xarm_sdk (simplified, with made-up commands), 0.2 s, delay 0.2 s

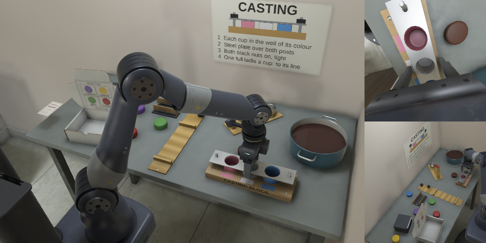R 367 -357 56, 1 2 -100, 100 -2 1, 72. Base. Camera -336 -528 824, 68 39 -62, 42 -90 -10
arm.set_servo_cartesian([367.3, -357.0, 55.6, 179.2, -1.0, 88.9])
arm.set_gripper_position(558)
base.move(0.0, 0.0, 0.0)

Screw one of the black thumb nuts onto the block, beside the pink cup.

arm.set_servo_cartesian([372.6, -336.6, 84.9, 179.3, -1.2, 89.4])
arm.set_gripper_position(404)
base.move(0.1, 0.0, 0.0)
